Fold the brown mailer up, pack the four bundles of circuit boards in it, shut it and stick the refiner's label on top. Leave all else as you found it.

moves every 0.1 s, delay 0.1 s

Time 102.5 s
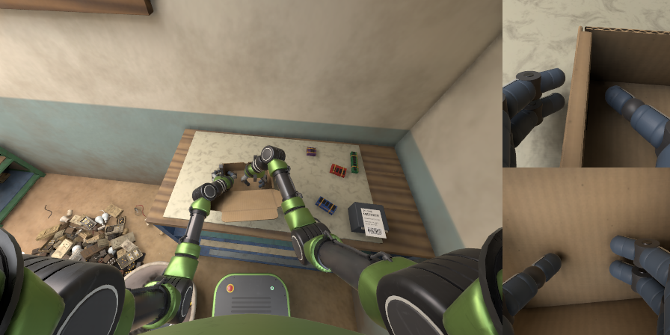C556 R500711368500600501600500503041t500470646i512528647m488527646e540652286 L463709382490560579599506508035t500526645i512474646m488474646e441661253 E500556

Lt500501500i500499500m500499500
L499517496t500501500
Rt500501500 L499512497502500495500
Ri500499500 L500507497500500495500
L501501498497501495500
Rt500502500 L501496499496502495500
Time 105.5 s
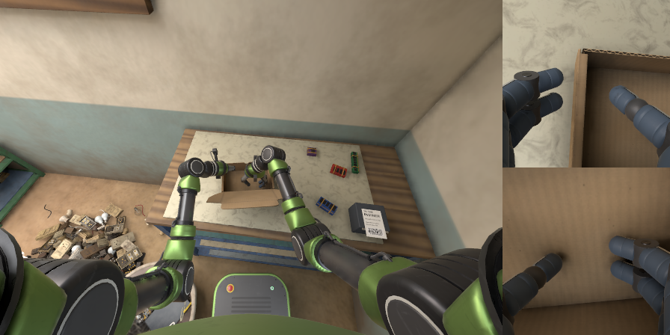C556 R501711367500600501600500503040t500471645i512528646m488528646e541652285 L464693377507587549599490503039t500529645i512473647m488473646e441659264 E500556

L513487486471506477500
L510491487474506479500
Rm500502502 L507498488478506482500
L504508491485505488500
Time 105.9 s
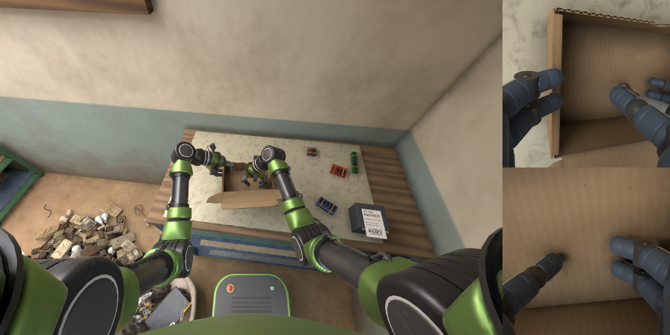C556 R501711367500600501600500503040t500471646i512528647m488528647e541652284 L468689371532593516594467505039t500529645i512473647m488473646e439656276 E500556

L502515495
L501520498
L501520500
L501519500i500498501m500498501
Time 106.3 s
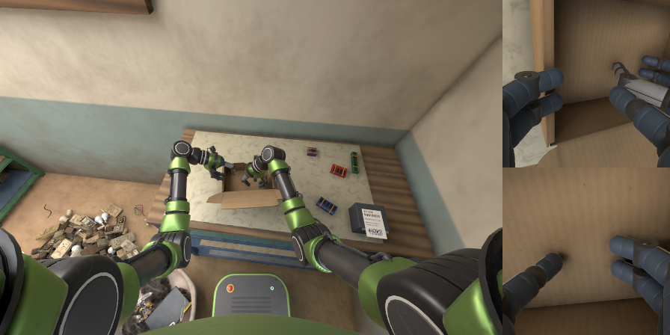C556 R501711367500600501600500503040t500471646i512528647m488528647e541652284 L470692369542591503590458505038t500529645i512474646m488474646e438654281 E500556

L502518500i500495502m500495502
Rm500501502 L504510500i500492503m500492503
L505501500i500489504m500489505
L505492500i500487505m500487505
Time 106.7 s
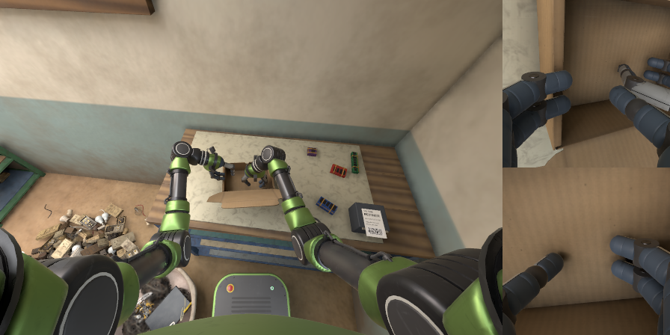C556 R501711369500600501600500503040t500472646i512528647m488529647e541652286 L469694370541591503591459506032t500529645i512480643m488480643e438654283 E500556

R502507497 L504484500500500498500i500487504m500487505
R502497497 L502475500i500489503m500489503
R502484497 L501468500i500495501m500495501
R501466497t500501500m500502501 L500473499i500503499m500503499
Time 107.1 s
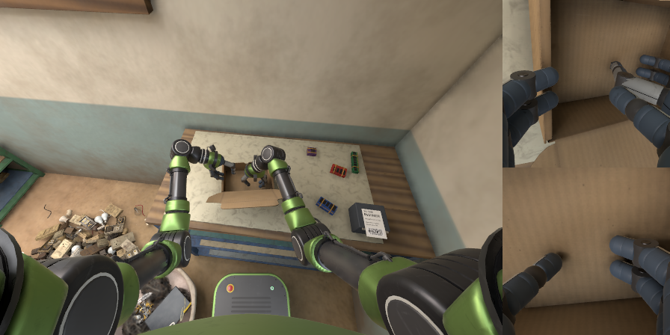C556 R501711367500600500600500503040t500470646i512528647m488527647e541652284 L470689369542591502591458506045t500529645i512467648m488467649e438654281 E500556

R502449498m500500499 Li500506498m500506498
R508443498500500500500
R514446499 Li500503499m500503499
R513462500m500500499
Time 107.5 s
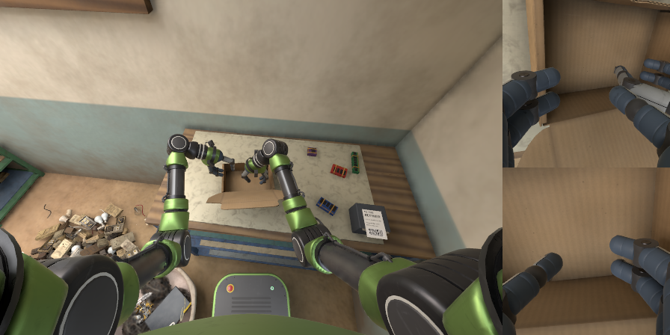C556 R502698366500600500600500503040t500471646i512528647m488528648e542652283 L470683368542590503590457506041t500529645i512471647m488471647e438654281 E500556

hold
R503493500
R501498499
hold
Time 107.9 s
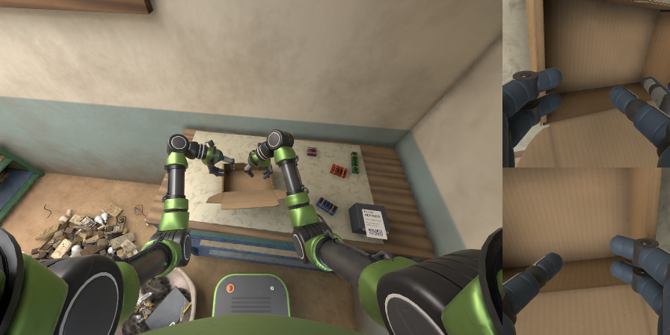C556 R505688366500600500600500503040t500471646i512528647m488528647e542652284 L470683368543590503590457506040t500529645i512472647m488472647e438654281 E500556

hold
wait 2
R501499498 L500499498
hold
hold
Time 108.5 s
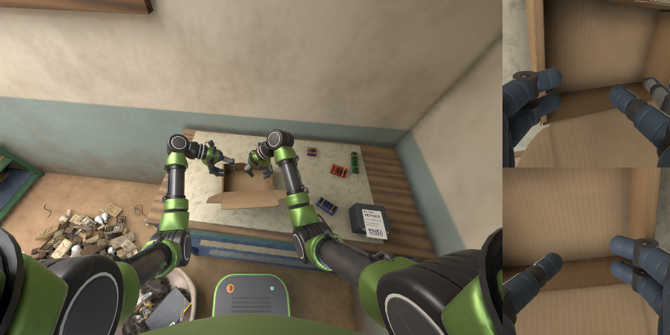C556 R505688366500600500600500503040t500471646i512528647m488528647e542651284 L470683368543590503590457506040t500529645i512472647m488472647e438654281 E500556

hold
hold
R508500507507494499500t500497500i500503500m500503500 L486494496501494504500
R516500516515488497500t500488500i500512500m500512500 L470488493501488509500
R524498526523482494500t500487500i500513500m500513500 L452480487502481513500
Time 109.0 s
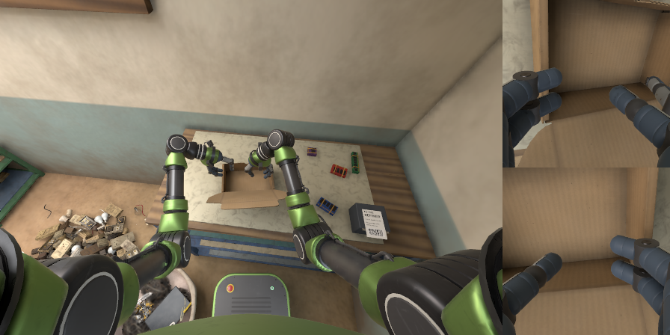C556 R506688367501600503600499506043t500469646i512529647m488530647e542652284 L467682368541591504591459508040t500529645i512472647m488472647e438654280 E500556

R528496531528478492500 L442474482503476516500
R529492533531474490500 L438469476504472516500
R529490532532472489500 L438466473504470515500
R528487530531471487500 L445466471504471513500
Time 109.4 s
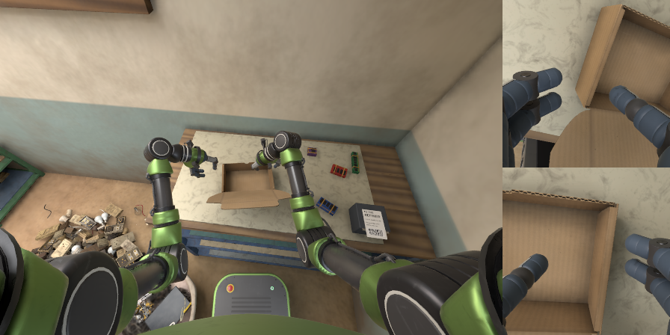C556 R515687378504594534595485528066t500458646i512541647m488541647e544653282 L449674363522596516591474532040t500529645i512472647m488472647e436657271 E500556

R526484527530470486500 L453468472504474511500
R524482524529470484500 L463472474504478509500
R521480521528469483500 L471477478503482506500
R519480516527469482500 L482484485502488504500
